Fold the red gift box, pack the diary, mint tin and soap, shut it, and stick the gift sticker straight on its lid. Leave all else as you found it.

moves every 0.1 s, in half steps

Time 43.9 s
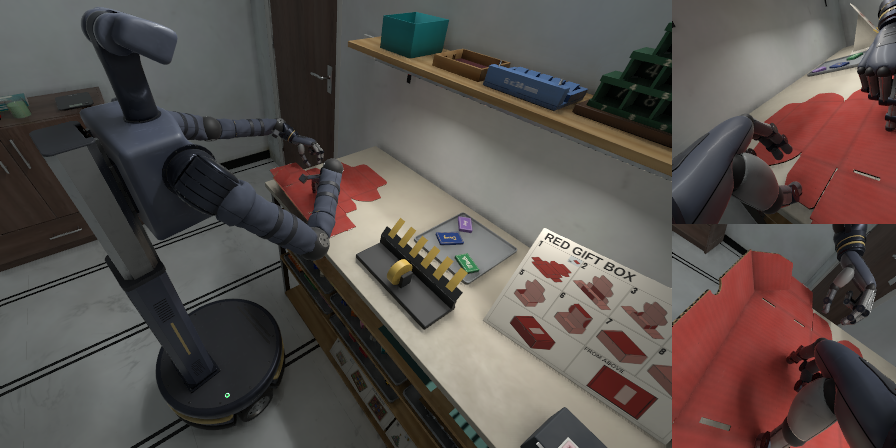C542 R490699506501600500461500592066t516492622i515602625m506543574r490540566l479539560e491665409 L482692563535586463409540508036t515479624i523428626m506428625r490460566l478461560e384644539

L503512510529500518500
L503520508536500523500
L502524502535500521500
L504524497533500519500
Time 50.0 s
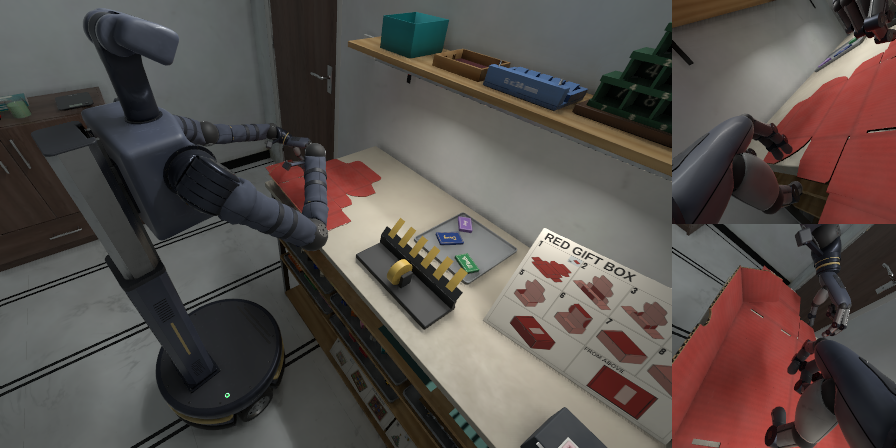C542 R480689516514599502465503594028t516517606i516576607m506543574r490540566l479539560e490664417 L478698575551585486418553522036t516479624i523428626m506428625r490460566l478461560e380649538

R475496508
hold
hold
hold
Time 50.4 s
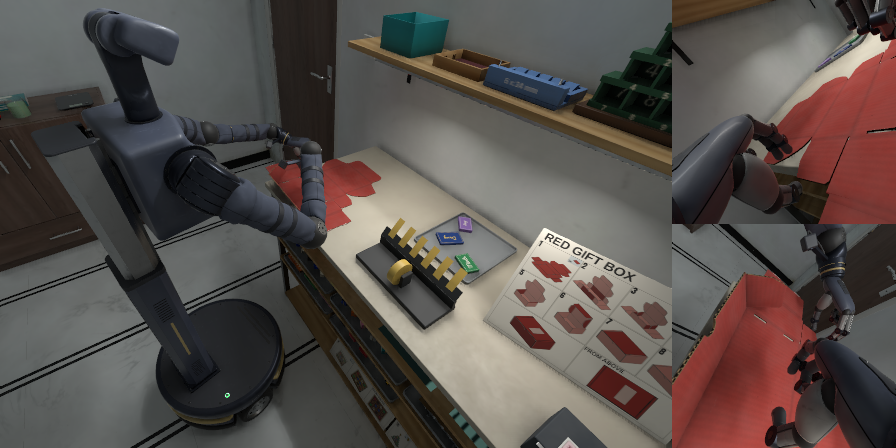C542 R479689516514599501465504593028t516517606i516576607m506543574r490540566l479539560e489664419 L478698575551585487418553522036t516479624i523428626m506428625r490460566l478461560e380649538

R500506502t499496503i499504504 L491504497500498500500
R500512500t500492511i499512516 L485506496500496500500
R500518500t500485516i499518517 L487504496500496500500e474504504
R500522498t500482514i500515512
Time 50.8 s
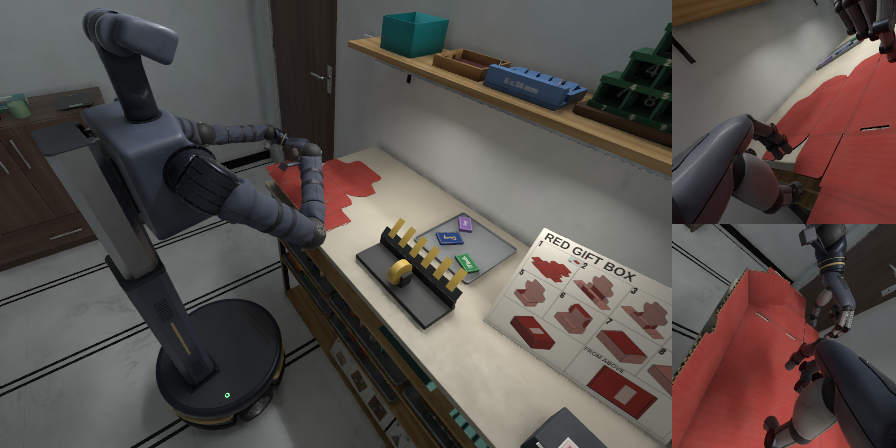C542 R479692516515599501465504593048t516505621i515593624m506543574r490540566l479539560e488664418 L476698574552585488418553520036t516479624i523428626m506428625r490460566l478461560e376650539

R500528500t500487507
R500532500t501493501i501504500
R500530500t499497500i500502499
R500528500t499498500 L500500498
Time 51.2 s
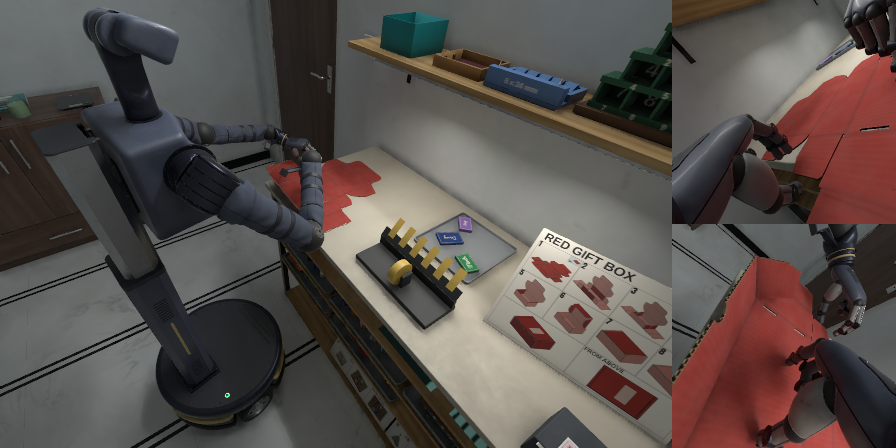C542 R479698516514599501465504593061t516495624i515598626m506543574r490540566l479539560e487666417 L476699574552585488418553520036t516479624i523428626m506428625r490460566l478461560e375650539

R500526498 L503506493
R500528498i500501500 L508512489
L512514486
R504526499i502501501 L514508486
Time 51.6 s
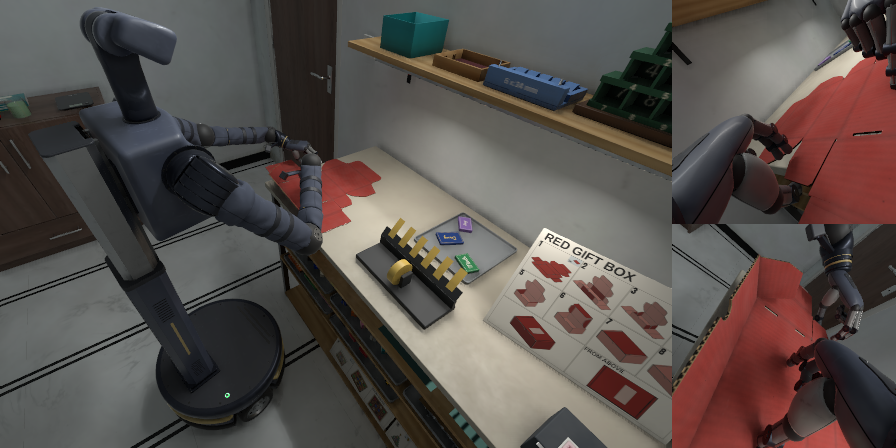C542 R479699516514599505464500593062t515494624i513598625m506543574r490540566l479539560e486667416 L478700571552585488418553520036t515479624i523428626m506428625r490460566l478461560e376651538

L511498490500502500500
Ri503502500 L507486495500506500500
Rt500501500 L509476495501508504500t500499500
Rt500504501i502499501r500500499l500500499 L513470490501512508500
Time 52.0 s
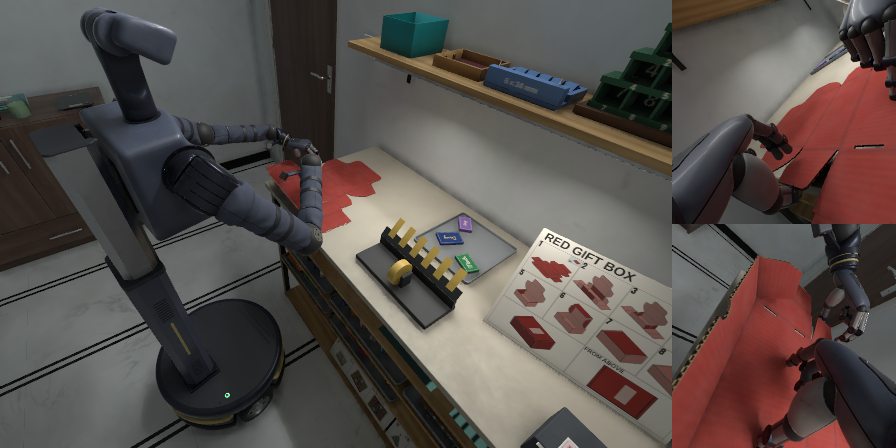C542 R479699516514599505464500593062t515494624i514598626m506543574r490540566l479539560e486667415 L479696569550586486418551524037t515480624i523428626m506428625r490460566l478461560e376650539

Rt500509502i501494502m500500498r500500497l500500498 L516468484502514514500
Rt500512502i501490502m500500497l501500497 L521468479505516519500t501498500
Rt501518502i502485502m500500497r500500497 L524468474508518525500t501497500
Rt501524502i502478502m501500497r500500497l501501497 L528472470510518527500
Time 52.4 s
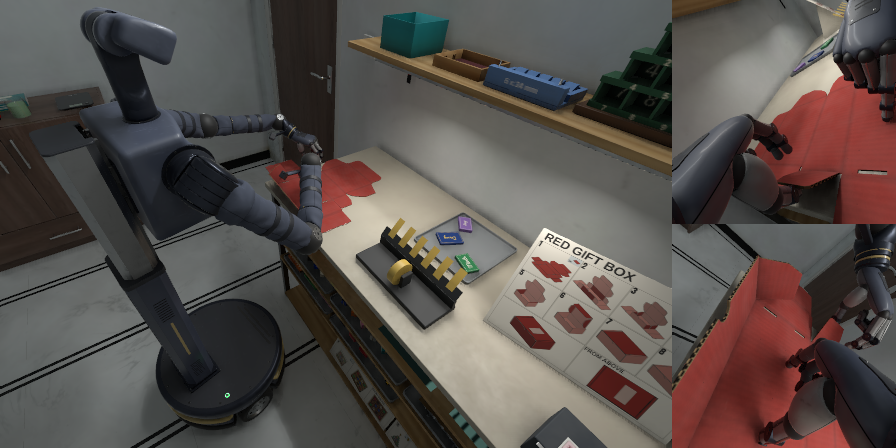C542 R478699517514599505464501593055t514499625i513596626m506543571r490540563l479539557e486667416 L482689563535593485415538537036t515479625i523428626m506428625r490460566l478461560e380642542

Rm501500497r500500497 L531478463512518527500e540452508
Rt502514501i502484502m500500497r500500497l500500498 L532484459512518525500
Rt502507500i502489501m500500497r500500497l500500498 L534492457509512521500
Rt502503500i502492501m500500497l500500498 L534500457506506515500
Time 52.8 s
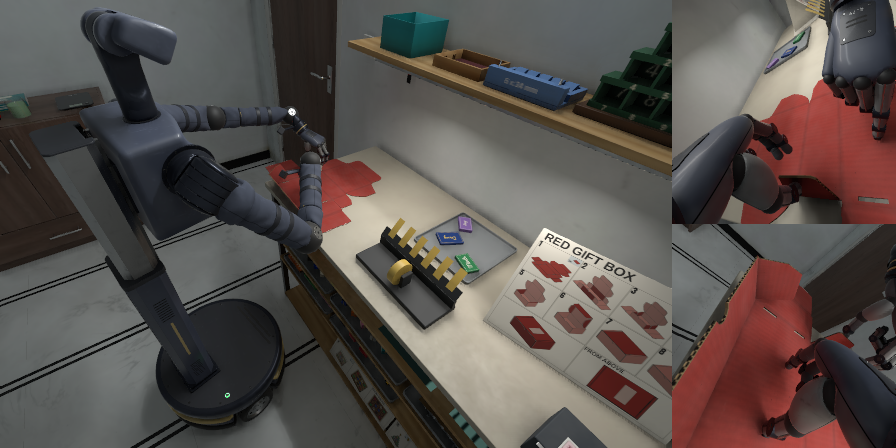C542 R478698517514599504464501593048t513505626i513594627m506543568r490540560l479540554e486667417 L487686555519598490415522547036t515479625i523428626m506428625r490460566l478461560e389634542

Rt502501500i502494501m500500497r500501497l500501498 L534512457505502509500
Rt502498500i502496501m500500497l500501498 L531520461t501498499
Rt502496500i502498501m500501498 L524530468
Rt502494499i501500500m500501500r499502500l500500501 L521534475
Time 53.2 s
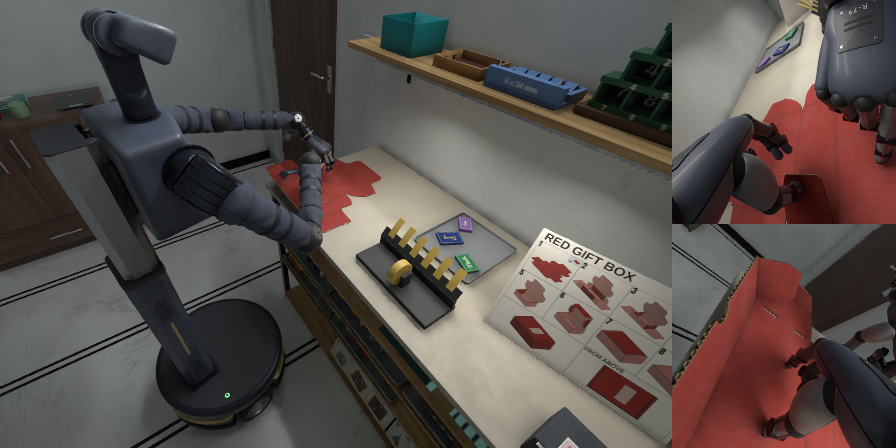C542 R478698517514599504464502593049t513506626i514595627m506544564r490541557l478541552e486667417 L493690546515599492414517549035t515478624i523428626m506428625r490460566l478461560e394635539

Rt502493499i501501500m500500503r499501502 L515536482
Rt502492499m500500504r500500503l501499503 L512532488t501499500
Ri502501500m500500504r500499504l501499503 L507522495
Rt502495500m500500503
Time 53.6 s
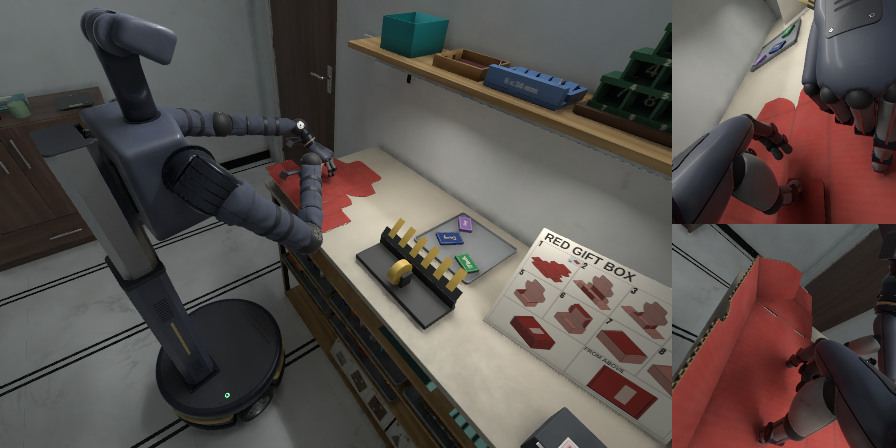C542 R479699517514599504464501593056t514499625i513597626m506544568r490541561l479540555e486667416 L495695543515599492414517549034t515477624i523428626m506428625r490460566l478461560e396638537

Rt501497500m500500503r500500503l500500502 Lt500500501
Rr500500502
Rt501504500i502496501r500500501 Lt500501501
Rt501508501i502491502m500500498r500500498l500500498 Lt500501500
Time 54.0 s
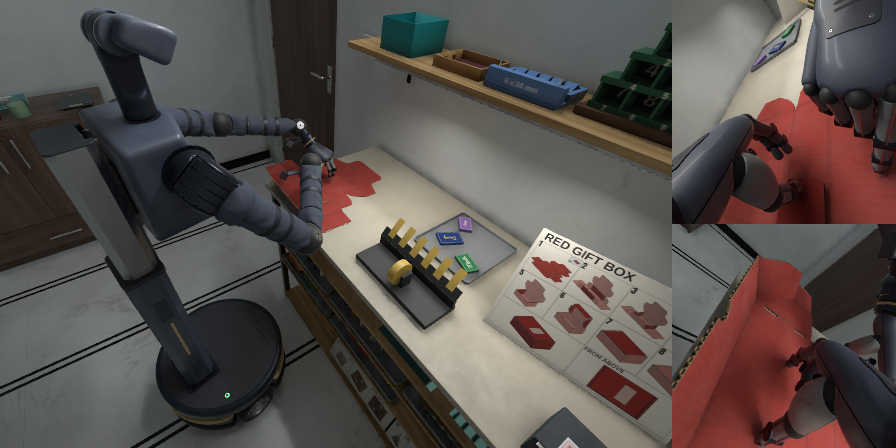C542 R479699516514599505464501593059t514497625i513597626m506544571r490541563l478540557e486667416 L495695543515599492414517549034t515477625i523428626m506428625r490460566l478461560e396638537

Rt501510501i502490502m500500497r500500497 L503504506
Rt501508501i502492501m500500497l501501498 L503506508t500502500
Rt501506501i502493501m500500497r500501497l501501498
Rt501504501i502495501m500500497l501501498 Lt499502500
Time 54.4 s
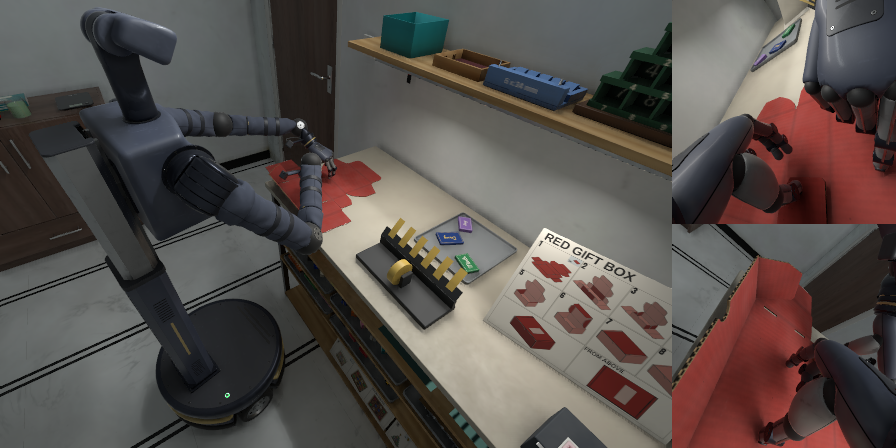C542 R479699517514599505464501593057t514498625i513597626m506544567r490541559l479541554e486667416 L495695544515599492414517549035t516478624i523428626m506428625r490460566l478461560e396638536

Rt501502500i502497501l500501498
Rt501501500i502498501l500499500
Rt501499500i502500501m500500502r500500502l500499502 L499494510t499502500
Rt501498500m500500504r500499503 L495478519
Rm500500504r500499503l500499503 L488466528e487478520
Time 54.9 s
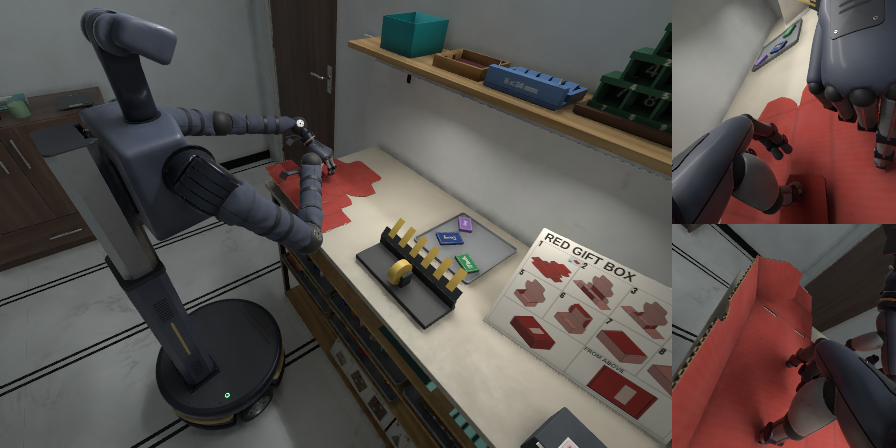C542 R479699517514599504464501593057t514499625i514596626m506544566r490542559l479540554e486667416 L495694545515599492414517549036t515479624i523428626m506428625r490460566l478461560e396637538

Rt501500500i502498500m500500503r500499502 L483466533498502500500t499501500e485476518
Rt501506501i502494501m500500501l501500500 L478474542
Rt501511501i502488501m500500497r500501498l501501498 L476484546t500499500
Rt501508501i502491502r500500497 L474496544504500499500
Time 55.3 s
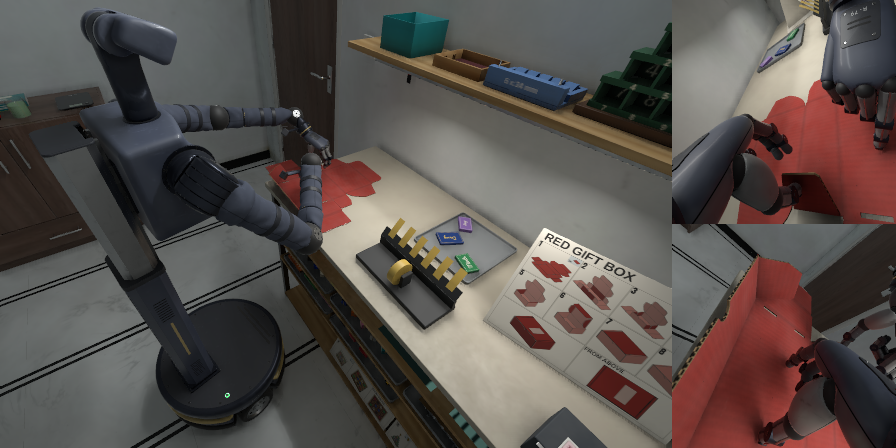C542 R479699517514599505464501593057t514498625i514596626m506544569r490541561l479540555e486667416 L489687553515598491415517549037t514480624i523428626m506428625r490460566l478461560e393633541

Rt501505500i502494501m500500497r500500497l500500498 L477506534512504496500
Rt501502500i501497501m500501498r500501498l500501498 L476514526516506496500
Rt501500500i501498500m500500499l500501499 L477516524518506495500
Rt501499500i501499500m500500501r500501501l500500501 L483514519514504496500
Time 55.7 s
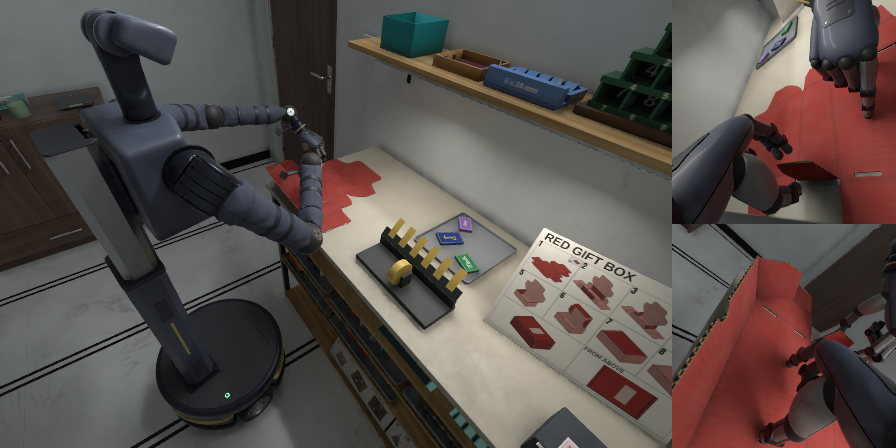C542 R479699517514599504464501593056t514499625i513596626m506544566r490542558l479541553e486667416 L484688559518598501417515554036t515479624i523428626m506428625r490460566l478461560e386634544

Rt501498500i501500500m500499503r500500502l500499502 L494510511
Rt501498500m500500504r500499503l500499503
Rt501497500i502501501r500499503 L504502501500502500500
Ri502501500m500500503l501499502 L502502502
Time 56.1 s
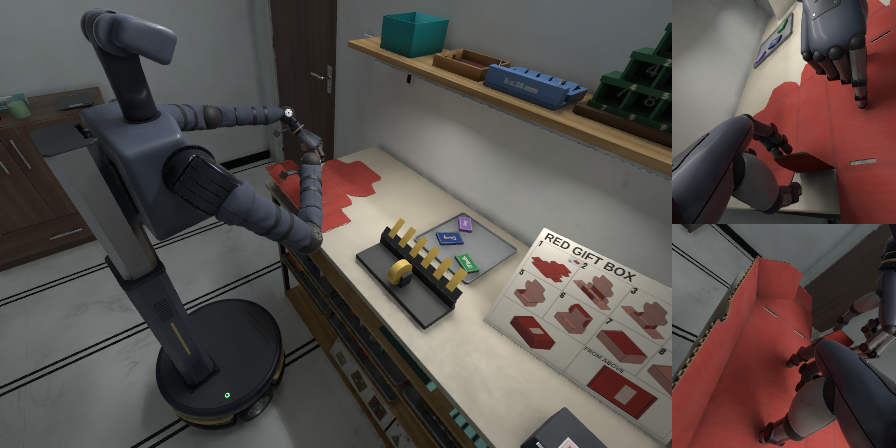C542 R479699517514599504464501593057t514498625i513597626m506544569r490541561l478540556e486667416 L483689560519598504418514555036t515479624i523428626m506428625r490460566l478461560e385634544

R504526497494502499500r500500502l501500502
Rt501501500i502499500
R504526497t501503500i501496501m500500499r499500500l500500499
Rt501502500i501498501r499500499 L503504504t500495500i500506500m500505500
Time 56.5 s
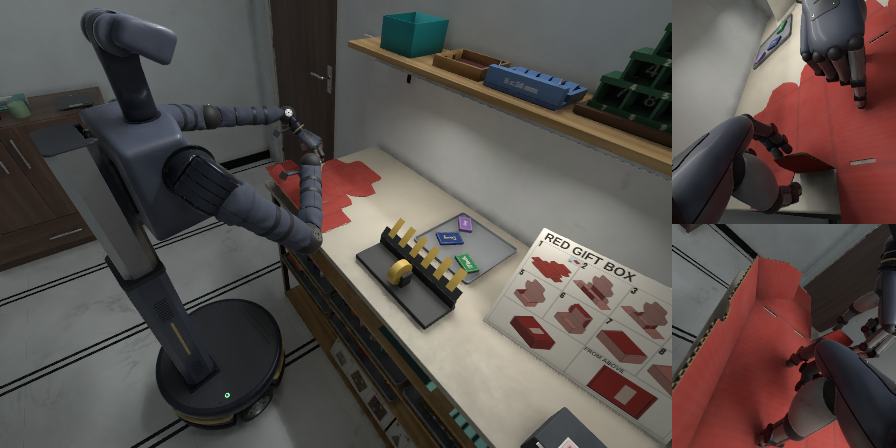C542 R479699517514599505465500594059t514496625i514597626m506544571r490541563l479540557e486667416 L483689560519598504418514556036t515479624i523428626m506428625r490460566l478461560e385634544

Rt501501500i501499500l500500499
Ri502500500 Lt500495500i500506500m500505500
Rt502500500l500500501 Lt500496500i500506500m500505500
Rm500500501r500500501 Lt500496500i500506500m500505500
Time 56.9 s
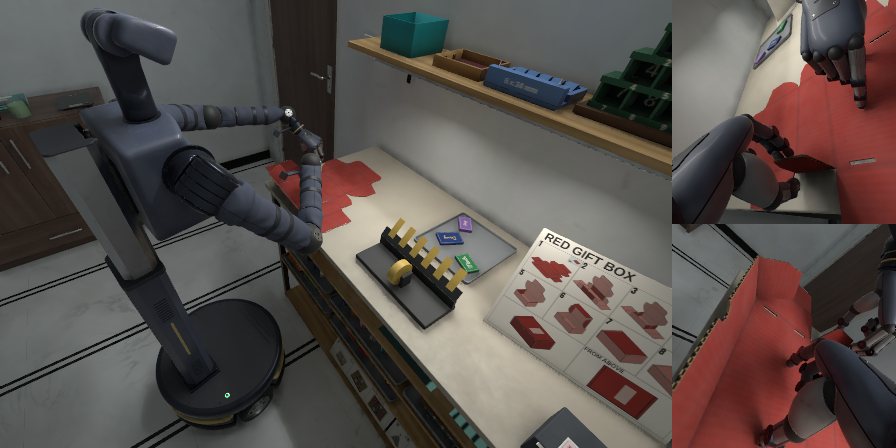C542 R479699517514599505465500594059t514496625i513597625m507544570r490541562l479540556e486667416 L483689560519598504418514555024t515473624i523435626m506434625r490460566l478461560e385634544

Rt501499500i501501500 Lt500496500i500506500m500505500
Rm500500502r500500501l501500501 Lt500496500i500506500m500506500
Rr500500501 Lt500496500i500506500m500506500
Lt500495500i500506500m500506500
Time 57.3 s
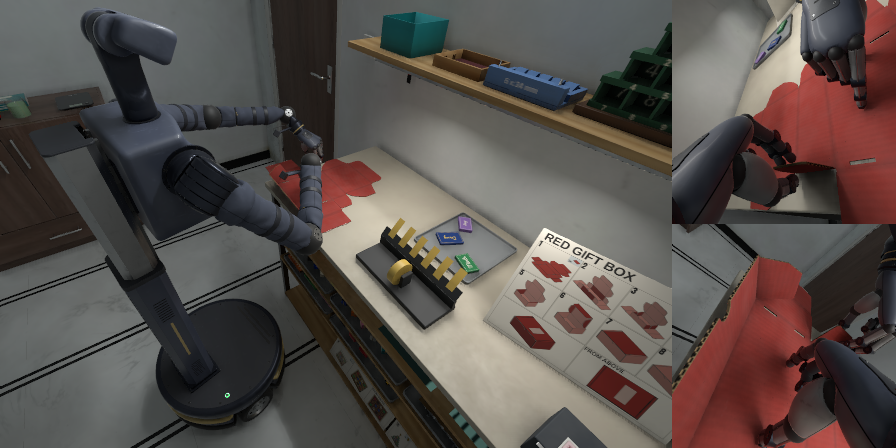C542 R479699517514599505465500594059t514496625i513597625m506544572r490541564l479540558e486667416 L483689560519598504418514555012t515468624i523443626m506441626r490460566l478461560e385634544

Rm500500501r500500501l500500501 Lt500495500i500506500m500506500
Lt500495500i500505500m500506500
Lt500499500i500503499m500502499
Lt502486495i498507497m499507496r500500499l501500499
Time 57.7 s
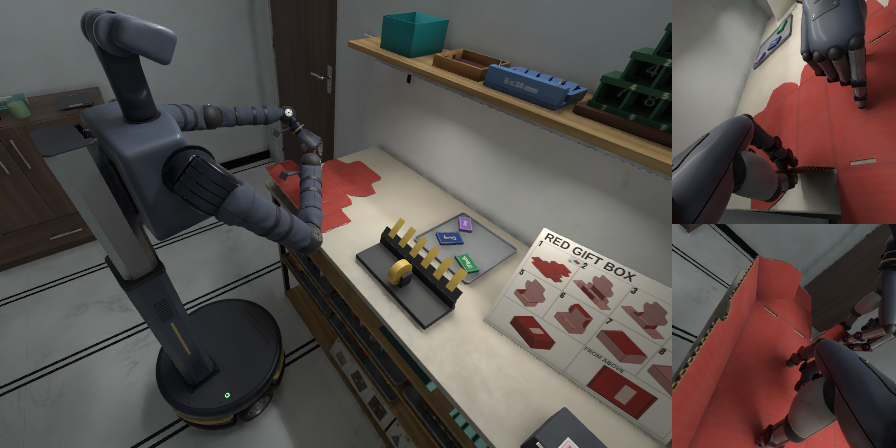C542 R479699517514599505465500594059t513496625i513597625m506544573r490541564l479539558e486667416 L483689560519598504418514555004t515466625i524449626m507445626r490460566l478461560e385634544

Lt503473488i497512493m499512492r500500497l501500497
Lt505465481i496513492m498517489
Lt505467483m498517490r500500497
Lt505467483i495514493m497518490r500500497l500500498
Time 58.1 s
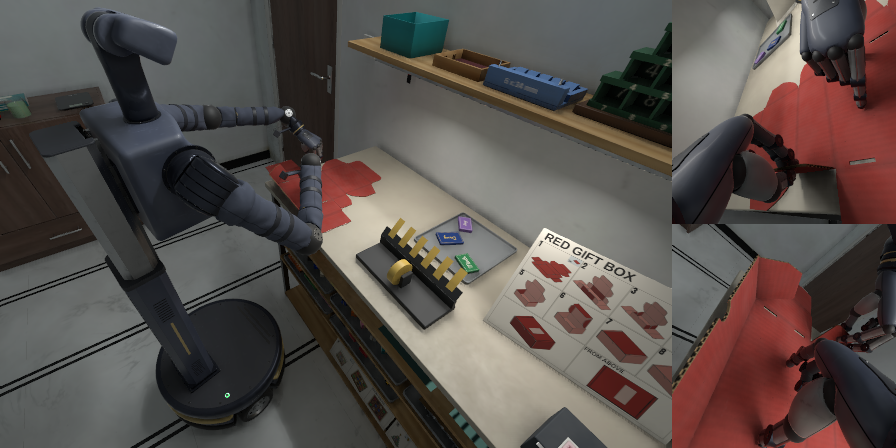C542 R479699517514599505465500594059t514496625i513597625m506544573r490541564l478539558e486667416 L483689560519598504418514556000t514461623i525453624m508446625r490460563l479461557e385634544

Ll500500498
Lt506468484m497519490r500500497l500500498
Li496515493r500500497l501499498
hold
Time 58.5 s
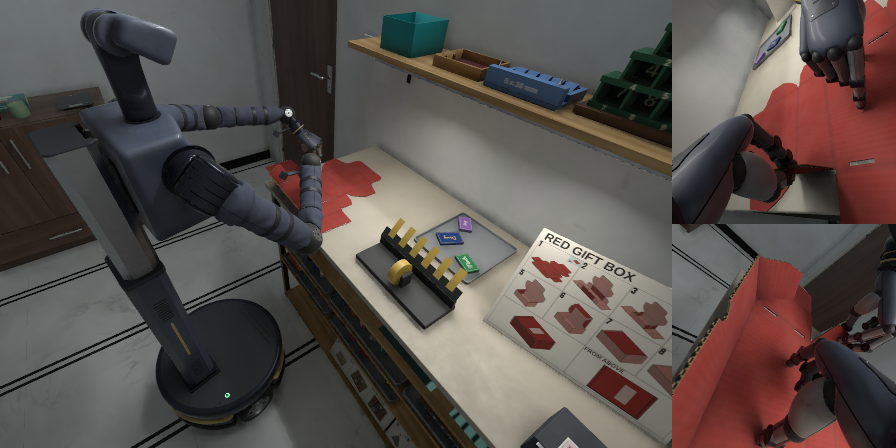C542 R479699517514599505465500594059t513496625i513597625m506544573r490541564l478539558e486667416 L483689560520598504418514556000t514462623i522452624m507446625r490460560l479460555e385634544

L501500504i496515492r500499498l500499498
L494494499504502499500
L485488494506506497500
L476486487507508495500t507467483i495514493r499499498l500499498
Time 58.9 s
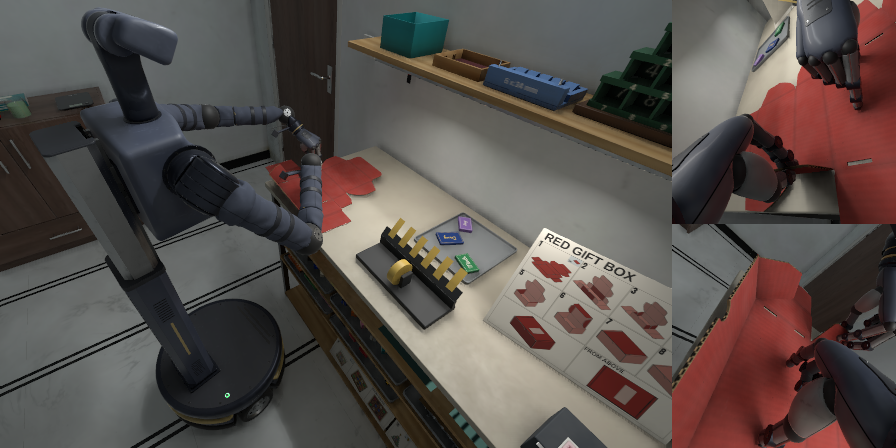C542 R479699517514599505465500594059t514496625i513597625m506544573r490541564l478539558e486667416 L482688559520598505419514557000t514462624i524453624m507446625r490459558l479459552e381634545

L471486482507510495500e450492516
L464486475507512493500e444492516
L461488471509512493500t507467483r500498499
L459496468509512493500
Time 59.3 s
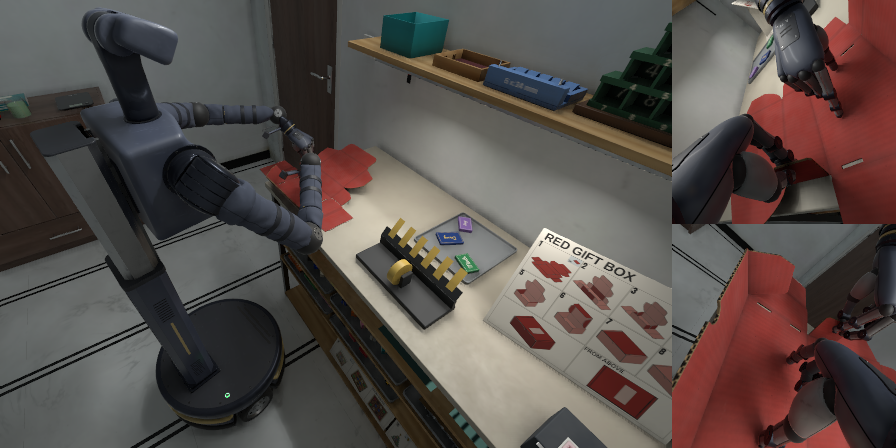C542 R478699517514599504464501593062t513496624i515601625m506544573r490541564l478539558e486667416 L474686555527596511425514565000t514462624i524452625m507448625r490458556l478458551e370634548

L461504465507512493500
L465514467507512493500t508467483i494516491m498515491
L469522468505508495500
L476528471504504497500
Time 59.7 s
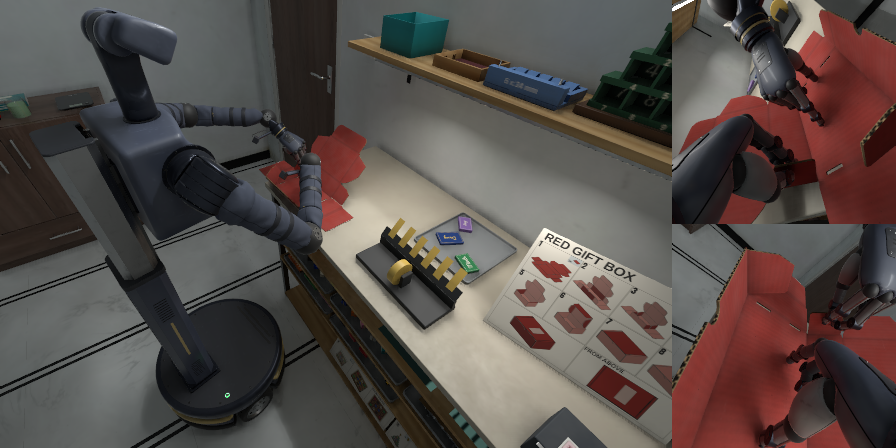C542 R478699517514599504464501593062t513496624i515602625m506544573r490541564l478539558e486667416 L468686549535593515430514570000t512462623i524452625m506449624r490457555l478458551e360635549

hold
L502512500495502505500t511467483i494517491m500513493
L516502516491500509500
L528496524490496512500
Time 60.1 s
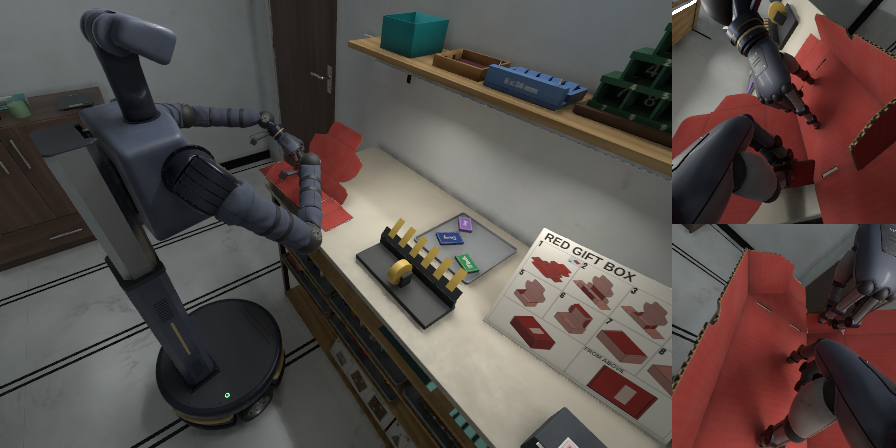C542 R478699517514599504464501593062t512496624i515602624m506544573r490541564l478539558e486667416 L468686549534593514431514570000t512461623i523451625m503448624r490457555l478458551e360636548

L532496528490492512500
L534496527491490509500t512467483i495518490m502514491
L530496522493492505500
L518496513498496502500
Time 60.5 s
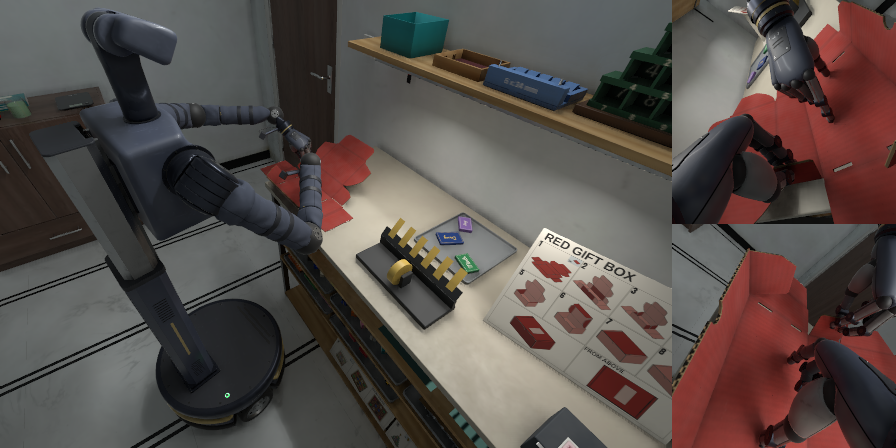C542 R478699517514599504464501593062t513496624i514602624m506544573r490541564l478539558e486667416 L473685553527596510426514566000t512462623i523452624m504448625r490457555l478458551e369635548

Li495517491m500516490
hold
hold
L502498502
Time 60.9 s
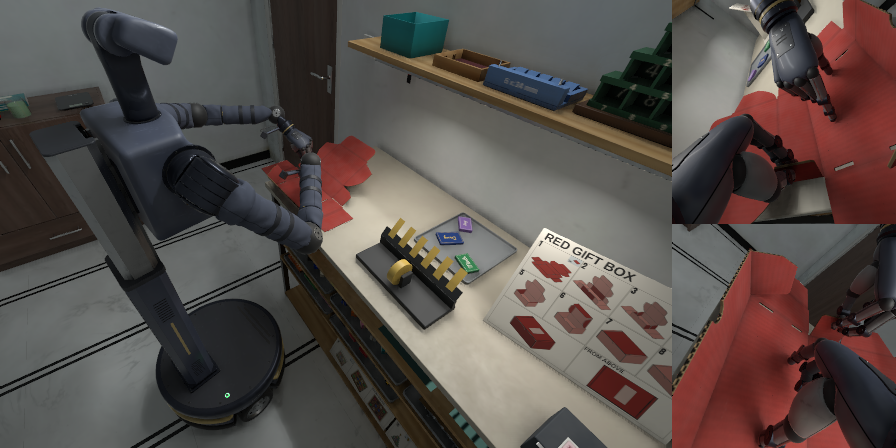C542 R479699517514599504465501594062t513496624i513602624m506544573r490541564l478539558e486667416 L474685554526596510425514565000t514461623i524452624m507448625r490457555l478458551e370634548

hold
Lt505482493i497509496m498508495
Lt499500500i500501500m499500500
Lt500501500i500499500m500499500
Lt500502500i500497500m501498500
Lt501503499i500496499m501496499
